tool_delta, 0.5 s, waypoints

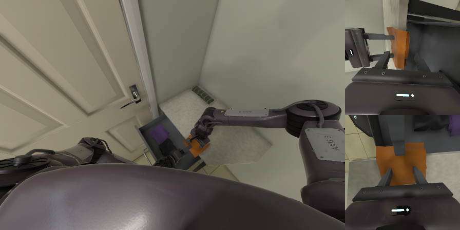R 156 715 250, 0 100 0, -59 0 81, 57. L 95 734 206, 76 34 55, -28 94 -20, 69. Base. Head 9 57. Camera 1530, 0 84 54, 100 0 0

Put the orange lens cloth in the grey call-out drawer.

R500500501500500500500 L501491530500500500500 B500500500
